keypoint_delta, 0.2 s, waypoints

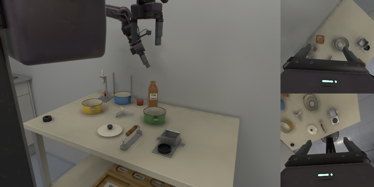R 19 49 711, 0 100 0, 67 0 -74, 110. L 32 198 1070, 43 90 0, 11 -5 -99, 110. Base. Camera 478, 0 33 94, 100 0 0

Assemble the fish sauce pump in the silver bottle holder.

R499500500 L508498500494506508499494509 B500500500
